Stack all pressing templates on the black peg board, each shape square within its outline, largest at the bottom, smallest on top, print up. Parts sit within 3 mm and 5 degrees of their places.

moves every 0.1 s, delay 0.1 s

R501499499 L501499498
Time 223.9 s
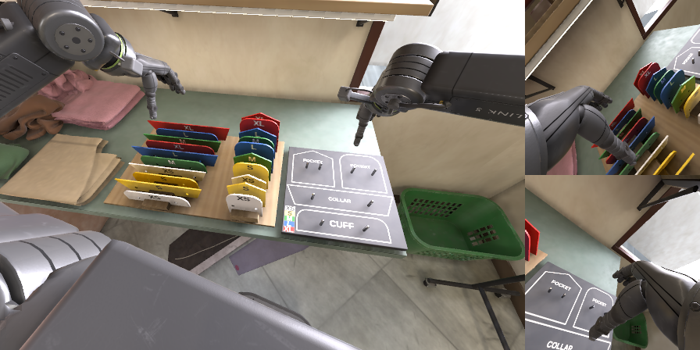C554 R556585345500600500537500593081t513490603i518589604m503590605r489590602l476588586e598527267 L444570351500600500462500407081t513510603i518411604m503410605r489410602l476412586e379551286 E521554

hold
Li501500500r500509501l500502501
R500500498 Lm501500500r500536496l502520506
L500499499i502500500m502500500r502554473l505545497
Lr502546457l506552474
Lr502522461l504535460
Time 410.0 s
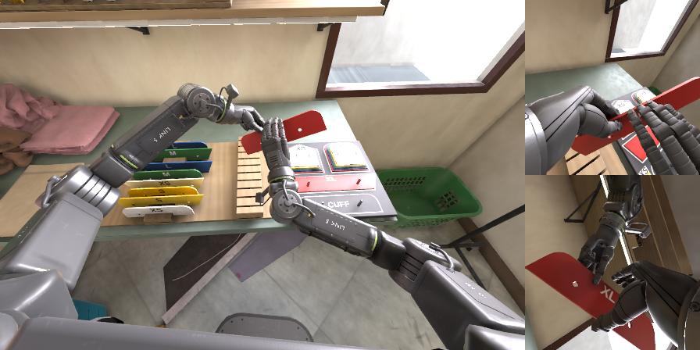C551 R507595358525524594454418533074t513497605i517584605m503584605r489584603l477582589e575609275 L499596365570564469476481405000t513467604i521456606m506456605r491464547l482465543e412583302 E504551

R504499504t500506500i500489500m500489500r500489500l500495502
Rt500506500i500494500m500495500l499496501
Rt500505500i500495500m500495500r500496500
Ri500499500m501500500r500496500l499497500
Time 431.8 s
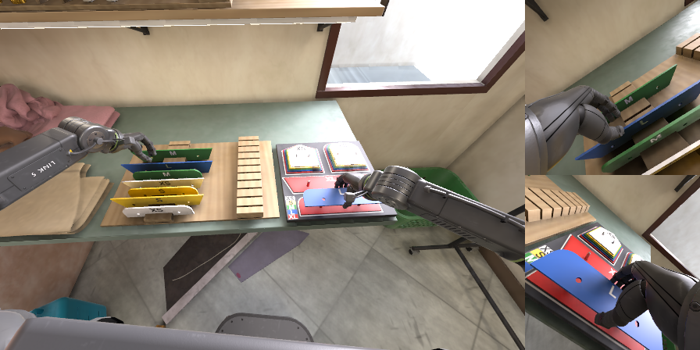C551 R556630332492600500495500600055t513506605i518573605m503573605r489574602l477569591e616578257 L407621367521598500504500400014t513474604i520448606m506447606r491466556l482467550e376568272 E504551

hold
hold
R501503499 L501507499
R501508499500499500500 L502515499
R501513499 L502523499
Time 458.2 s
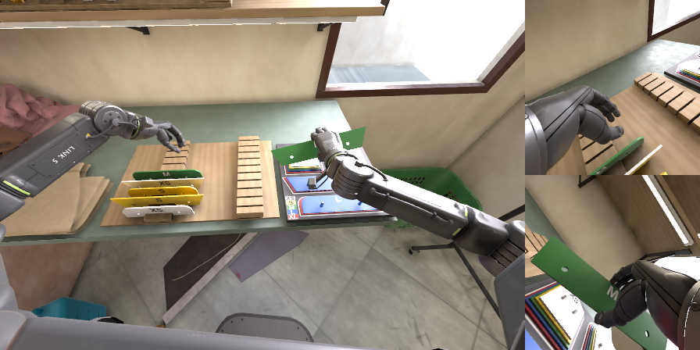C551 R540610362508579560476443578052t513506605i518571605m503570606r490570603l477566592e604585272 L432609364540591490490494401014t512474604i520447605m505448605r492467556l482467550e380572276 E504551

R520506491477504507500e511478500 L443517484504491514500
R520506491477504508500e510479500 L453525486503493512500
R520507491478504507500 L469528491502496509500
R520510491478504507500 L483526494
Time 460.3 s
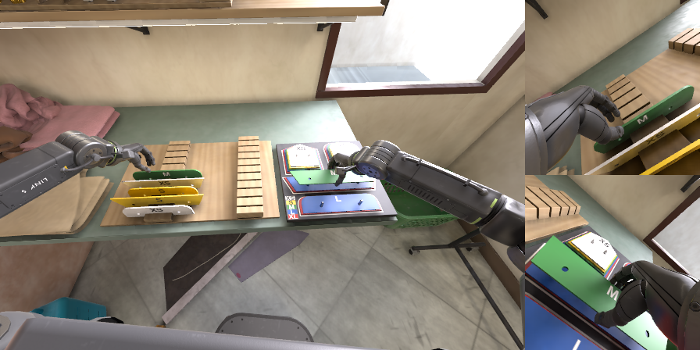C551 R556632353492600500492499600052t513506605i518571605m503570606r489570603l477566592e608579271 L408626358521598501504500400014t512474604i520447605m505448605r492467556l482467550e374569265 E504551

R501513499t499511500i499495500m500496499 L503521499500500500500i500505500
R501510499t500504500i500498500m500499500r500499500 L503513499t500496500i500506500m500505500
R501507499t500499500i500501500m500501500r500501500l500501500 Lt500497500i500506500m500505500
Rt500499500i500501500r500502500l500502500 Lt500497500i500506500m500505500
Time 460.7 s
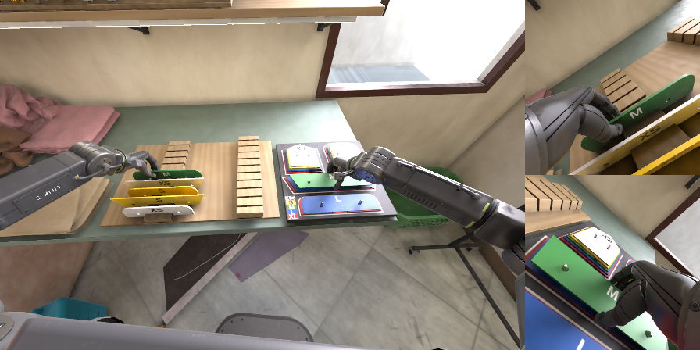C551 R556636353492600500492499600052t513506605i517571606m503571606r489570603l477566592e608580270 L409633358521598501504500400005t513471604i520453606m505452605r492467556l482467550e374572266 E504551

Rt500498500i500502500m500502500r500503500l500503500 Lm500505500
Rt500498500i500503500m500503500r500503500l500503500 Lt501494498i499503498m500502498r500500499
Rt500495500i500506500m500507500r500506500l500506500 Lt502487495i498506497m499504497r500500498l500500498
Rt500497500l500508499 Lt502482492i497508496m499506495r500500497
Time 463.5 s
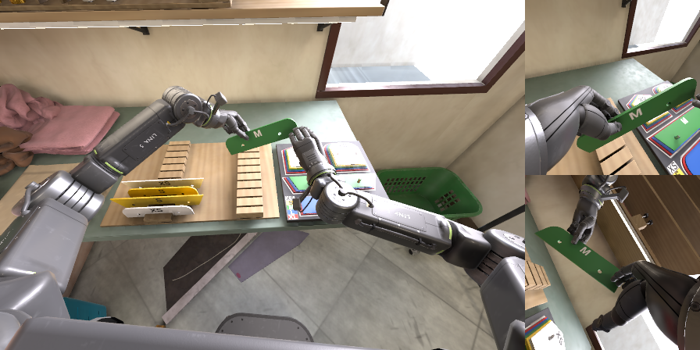C551 R522599351505552585455425549069t512499605i518580606m503580606r489581603l477578590e599593271 L488601367565573478487482403000t512468604i520456606m505456605r491464547l482465542e407583299 E504551

R471490500521496493500 L527494500499499494500
R476493506517496494500 L516496499
R482496511513497496500 L507498499
R489498510
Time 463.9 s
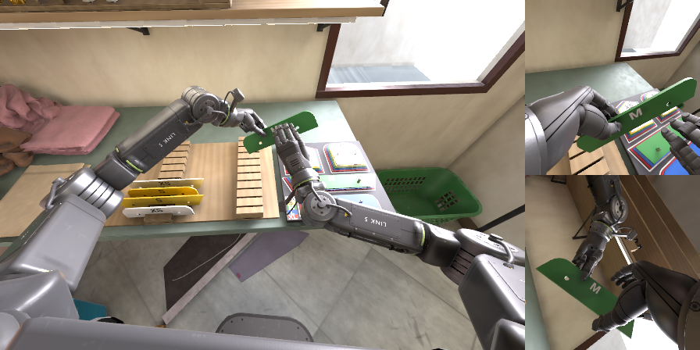C551 R512595352505530595447420528069t512499605i518580606m503580606r489581603l477578590e593597274 L499599367571567477487480403000t512468604i520456606m505456605r491464547l482465542e413584302 E504551

hold
R499500501501500499500
hold
hold
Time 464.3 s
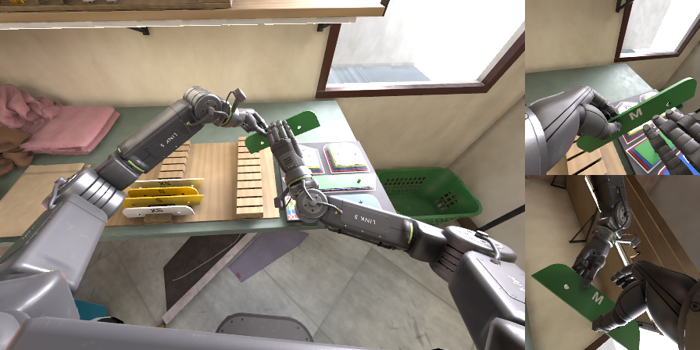C551 R509594355504524597445420522069t512499605i518580606m503580606r489581603l477578590e590598276 L500599367571567477487481403000t512468604i520456606m505456605r491464547l482465542e414584302 E504551

R500499499 L500499499
R499500500500501501500
R497501501500502502500
R496503504499504504500
R494506508498506505500
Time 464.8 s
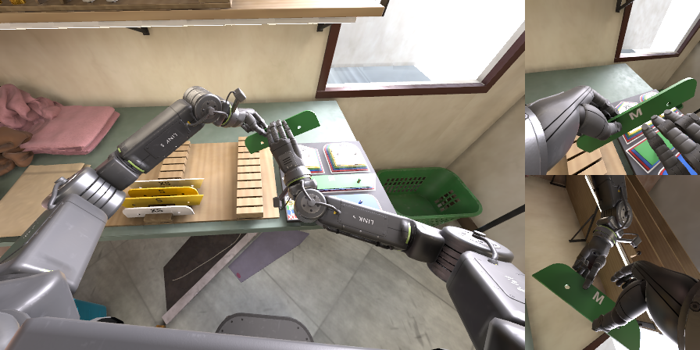C551 R509595355505524597446419523069t512499605i518580606m503580606r489581603l477578590e589598276 L500599367571567477487481403000t512468604i520456606m505456605r491464547l482465542e414584302 E504551

R495507514498506505500
R497507518
R500506520
R502505518
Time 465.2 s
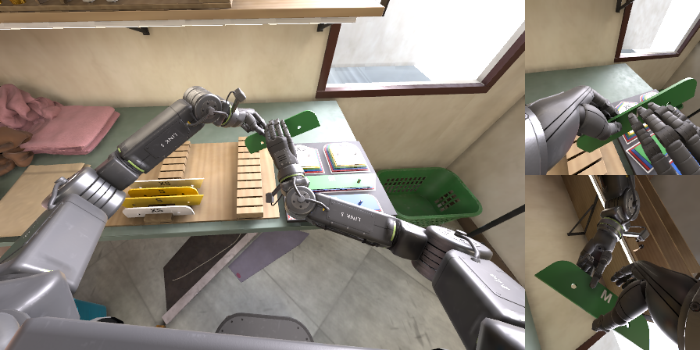C551 R508597360509526596452417527069t512499605i518580606m503580606r489581603l477578590e584601278 L500599367571567477487481403000t512468604i520456606m505456605r491464547l482465542e414584302 E504551

R502503513
R503500507e500496505
hold
hold
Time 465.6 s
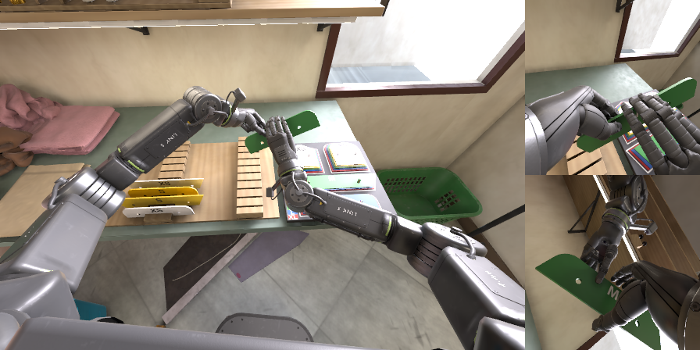C551 R509598364509526596452417527069t512499605i518580606m503580606r489581603l477578591e583600280 L500599367571567477487481403000t512468604i520456606m505456605r491464547l482465542e414584302 E504551

hold
hold
Rt500504500i500495500m500495500r500496500l500495501
Rt500510500i500490500m500490500r500490500
Rt500510500i500490500m500489500r500489500l500495501
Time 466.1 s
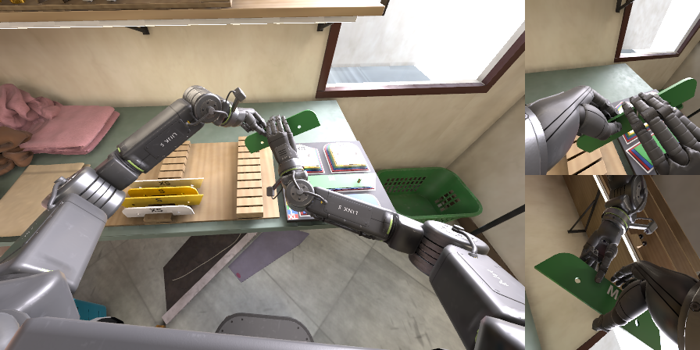C551 R509598365509526596452417528061t513502605i518575606m503576606r489577603l478573592e583600280 L500599367571567477487481403000t512468604i520456606m505456605r491464547l482465542e414584302 E504551

Rt500502500i500499500m500500499r500494500l499500499
Rt500505500i500499500m500501499r500497500l499501499
Rt500511500i500496500m500500499r500499499l499502499
Rt501512500i500494500m500497500l499502499
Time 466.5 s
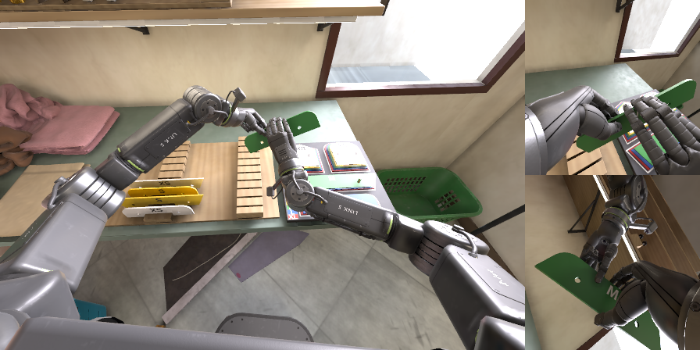C551 R509598365509526596452417528054t513506605i518572606m503574605r489572603l478569593e583600280 L500599367571567477487481403000t512468604i520456606m505456605r491464547l482465542e414584302 E504551

Rt501513499i500493500m500496500r500498500l499501498
Rm500496500l499500498
Lt501484494m500506497r500499500
hold
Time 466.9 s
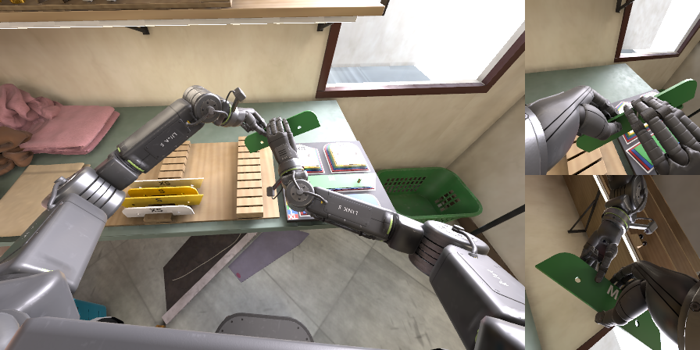C551 R509598365509526596452417528052t513507605i518572606m503572605r489572602l477569592e583600280 L500599367571567477487481403000t512468604i520456606m505456605r491464547l482465542e414584302 E504551

hold
R502500498 L501500498t501492497i499505498m500503498
R503500498 L502501498t501500500i500501500m499500500r500501500
Lt500501500i500499500m500499500
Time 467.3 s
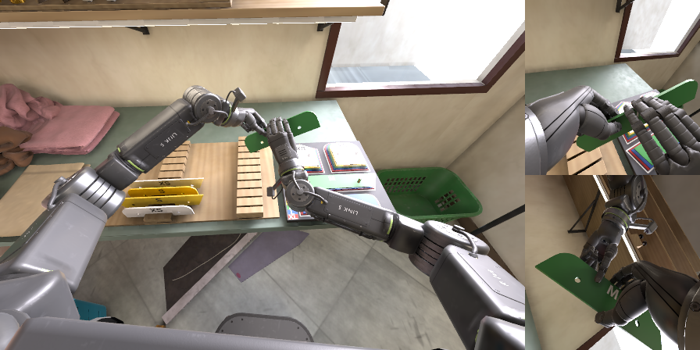C551 R509598364509526596452417528052t513507605i518572606m503572605r489572602l477569591e583600280 L500599367571567477487481403000t512468604i520456606m505455605r491464547l482465542e414584302 E504551

R502500498 L502500498t500502500i500498500m500499500
Lt500502500m500498500
L499498499t500503500i500497500m500497500
L493492502t500505500i499493500m500494500r500501503l500501503
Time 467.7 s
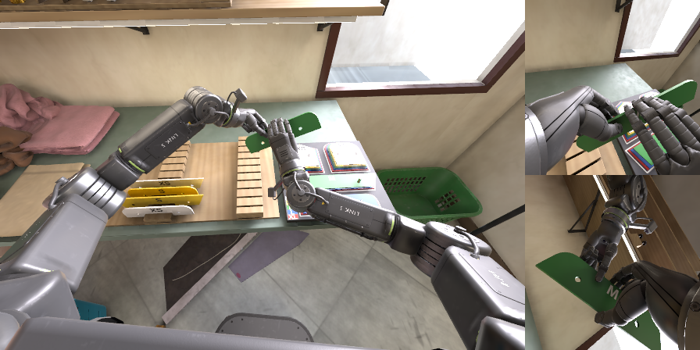C551 R509598364509526596452417528052t513507605i518572606m503572605r489571603l477569591e584600279 L500599367571567477487481403004t512470604i521454606m505453605r492465547l482465542e414584302 E504551

L483485504t500503500
L470479506501499502500r500501506l501502505
Rt499512499 L459477503502499504500l500501502
R503501497498500501500 L449486496503499509500
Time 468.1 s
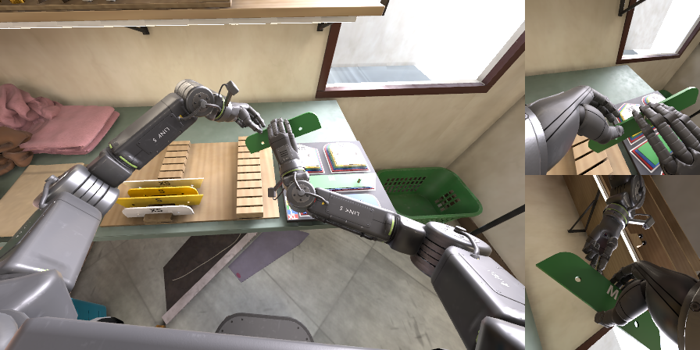C551 R509598364509526596452417528052t513507605i518572606m503572605r489571603l477569591e583600279 L494595369570568478488481403013t512474604i520448606m505448605r492466551l482466546e412582302 E504551

R507503495495501502500 L443498487505500513500r500500502l500500501
R514506493491501503500 L440509479506499517500r500500502
R519508491488502504500 L439515475507499519500
R525511488485502505500 L439517473506499519500l500500501
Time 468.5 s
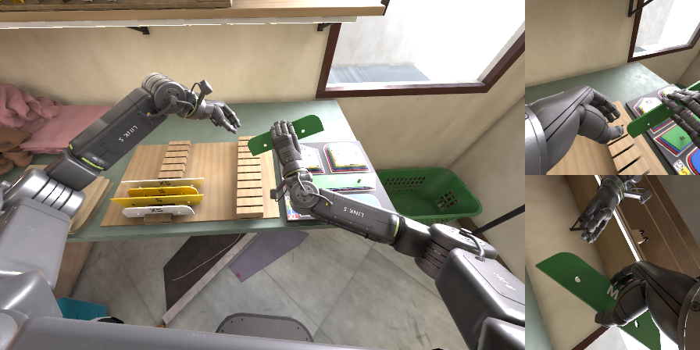C551 R513600362509535593454418535052t513507605i518572606m503572605r489571603l477569591e587600277 L473595365558580484492486401014t512474604i520447606m505448605r492466555l482467548e396577294 E504551

R528513487482503506500 L439517473506499519500r500500501l500500501
R530513486480503507500e524489488 L439516473505499519500l500500501
R530513485479504507500e525486489 L439515473505498518500l500500501
R530512484479504507500 L438514473504498518500
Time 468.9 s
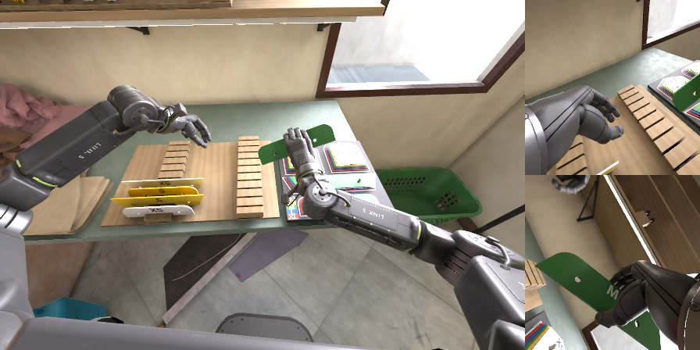C551 R522606358509554584462424553052t513507605i518572606m503572605r489571603l477569591e595597273 L452601357540591492497492400014t512474604i520447606m505448605r492466555l482467549e383573282 E504551

R530512484479504507500 L438513474503498517500
R530511484479504507500 L437513474503498517500l501500501
R530510483478504507500 L438513475502497516500
R530509482478504507500 L439516475502497516500
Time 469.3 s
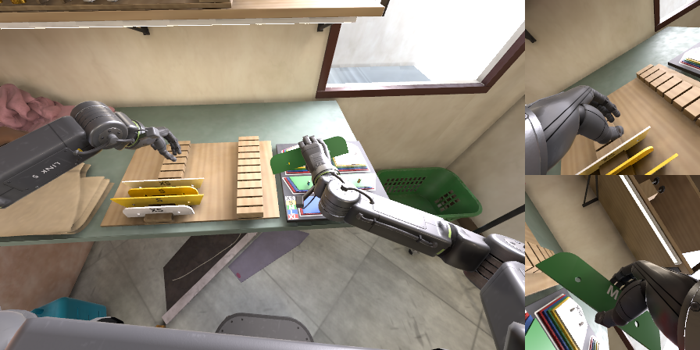C551 R531610353507571570470435569052t513507605i518572606m503572605r489572603l477569591e601593270 L433605350525597496500496400014t512474604i520447606m505448605r492466556l482467550e376568271 E504551

R529508482478504507500 L443521476502497515500
R529507482478504507500 L451528479502498513500
R528506482478505507500e520475490 L461533483502499510500
R527504481478505507500 L474533489501499507500
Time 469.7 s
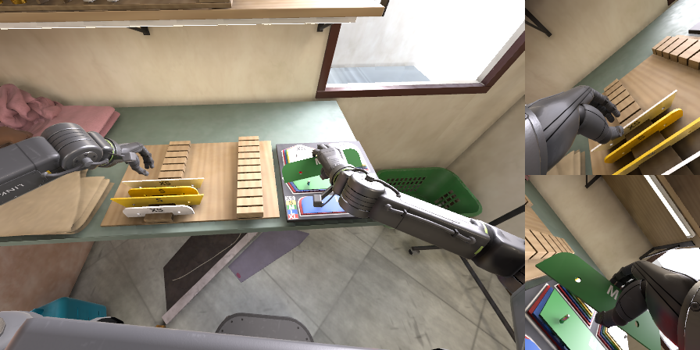C551 R540613347503586550478452585052t513507605i518572606m503572605r489572603l477569591e608587265 L415613344510600500503499400014t512474604i520447606m505448605r492466556l482467550e370559259 E504551

R526504481478505507500 L485528494
R526505481478505507500 L495518497
R525507481478505507500 L499508498
R524512481479505506500
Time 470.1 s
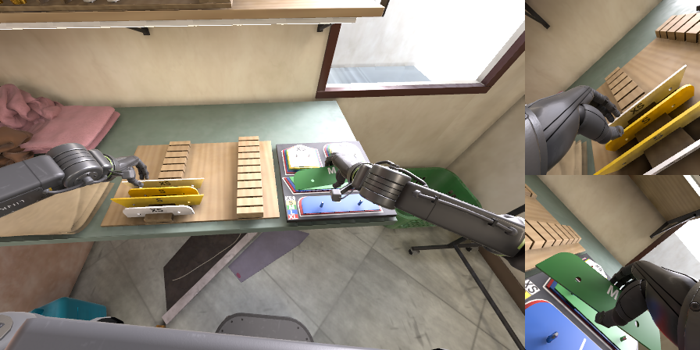C551 R549616339497597524487476596052t513507605i518572606m503572605r489572603l477569591e615578260 L409622342505600500504500400014t512474604i520447606m505448605r492466556l482467550e369559256 E504551

R523517482480505506500
R520525485483504505500
R517530488486503504500
R510529492491502503500
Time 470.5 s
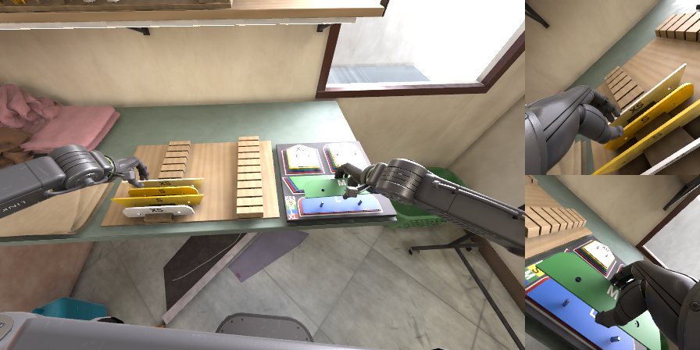C551 R555622334492599506493493599052t513507605i518572606m503572605r489572603l477569591e617575257 L409622342505600500504500400014t512474604i520447606m505448605r492466556l482467550e369559256 E504551

R506524495
R502515497
R501507498
hold
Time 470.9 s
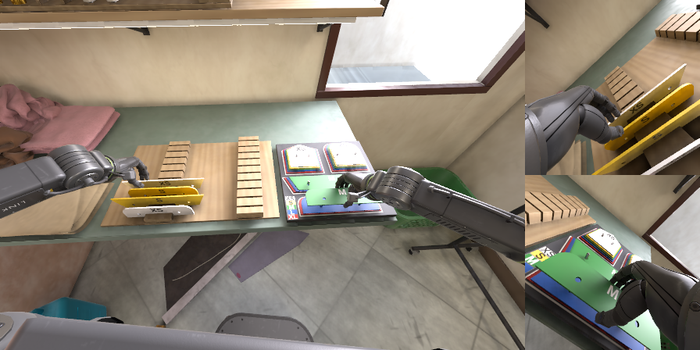C551 R557630332490599500494499600052t513507605i518572606m503572605r489572603l477569591e617577256 L409622342505600500504500400014t512474604i520447606m505448605r492466556l482467550e369559256 E504551

hold
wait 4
R499506499 L500507499500500501500
R499512499499499500500 L500515500
R499518499 L500523500
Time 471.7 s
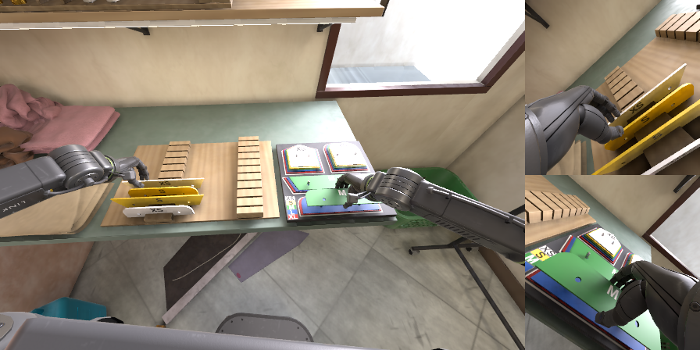C551 R557630332490599501494499600052t513507605i518572606m503572605r489572603l477569591e617577256 L409622342505600500504500400014t512474604i520447606m505448605r492466556l482467550e369559256 E504551

R500519499t499509500i499495500m500498500 L500526500t500498500i500504499m500502500
R500515499t500503500i500498500m500499500r500499500 L501525499t500496500i500507499m500504500
R500510499t500499500i500501500m500501500r500501500 L501521499t500496500m500504500
Rt500499500r500502500l500502500 L501513498t500496500m500505500
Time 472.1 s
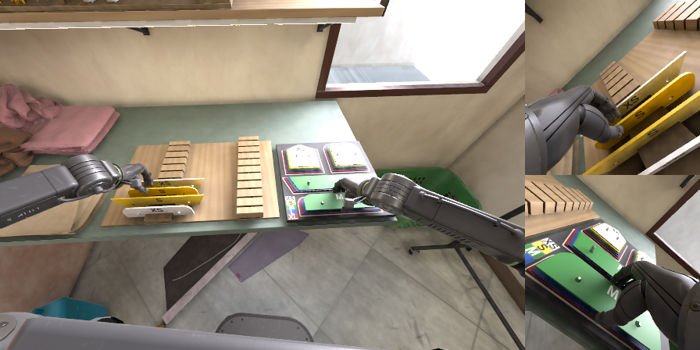C551 R557636332490599499493500600053t512507605i517572606m503572605r489572603l477569591e616580256 L409630342504600500504500400010t512473604i520450605m505449605r492466556l482467550e370562258 E504551

Rt500498500i500502500m500502500r500503500l500503500 Lt500496500i500504500m500505500
Rt500498500i500503500m500503500r500503500l500504500 Lt500496500i500504500m500505500
Rt500496500i500505500m500505500r500505500l500507500 Lt500499500i500503500m500505500
Rt500496500l500508499 Lt501494498i499501499m500502499r500500499
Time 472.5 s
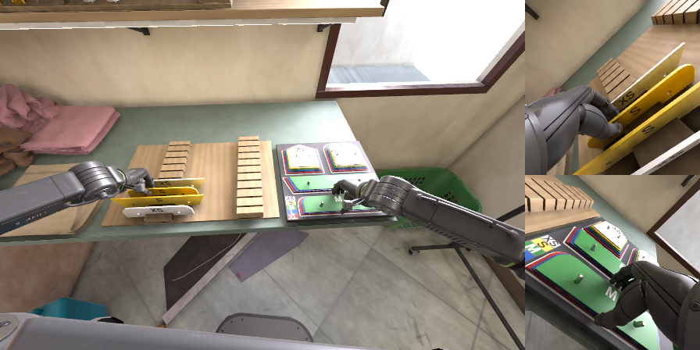C551 R557638332490599499493500600058t513504605i518575606m503575605r489575603l477573591e615580256 L409634342504600500504500400001t512469605i520455606m505455606r492466556l482467550e370564258 E504551

R500498499 Lt502488495i499504498m500504497r500500497l500500498
R500491499 Lt502483493i498506497m500505496
R500481499501500499500 L500498499m499506496
R499466499502500499500 L500491499i498508497m499508496r500500498l500500498
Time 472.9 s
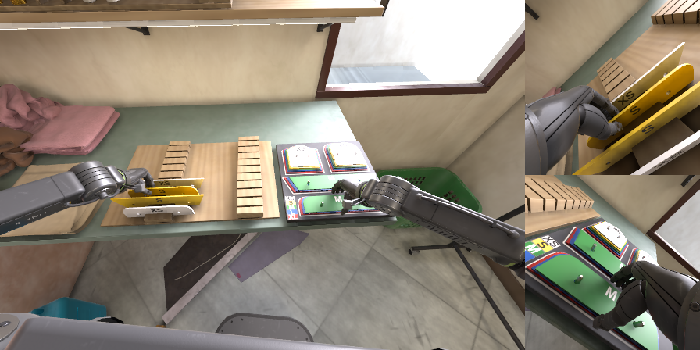C551 R557637332490599499493500600064t513501605i518578606m503578605r489578603l477579590e616580256 L409634342504600500504500400000t513467604i520455605m506455605r492466553l482467548e370564258 E504551

R497456500504499498500e505484503 L500482499r500500498
R491457501509497496500e503487505 L501470499t502486495r500500498l501500498
R485465503514495494500t500499500i500501500m500501500r500501500 L503460499r500500498l501499498
R481475504519494492500 L508450500
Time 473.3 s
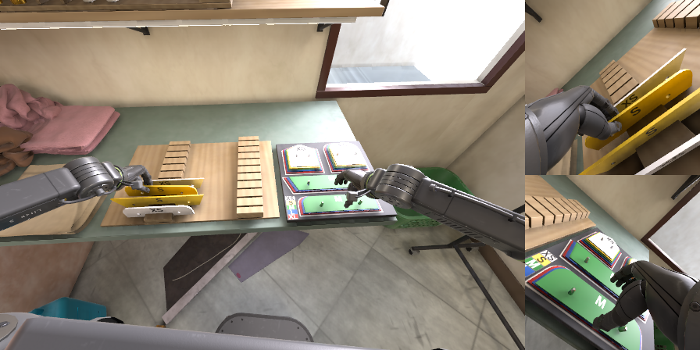C551 R556625333492600504492496600065t512501605i518578606m503578605r489578603l477579590e617576257 L409629342504600500504500400000t513467604i519455605m505455605r492466551l482467547e370562258 E504551

R479480505521493492500 L517447502500500498500m500507497r500500498l500500498
R478485505522493492500 L531452506499500494500
R478487505522493492500 L546461510498500488500
R478488505522493492500 L557471513497501483500t501485494r500499498l500499499
